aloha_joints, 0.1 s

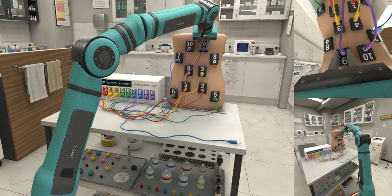R joints 57 16 62 28 66 -41, 608 -672 351, 67 -24 -70, 34 94 0, 24. Camera -531 -265 411, 96 -10 -27, -10 -100 0
[0.999, 0.276, 1.078, 0.493, 1.157, -0.709, 0.22]

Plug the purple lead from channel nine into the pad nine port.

[1.000, 0.275, 1.081, 0.496, 1.154, -0.713, 0.26]
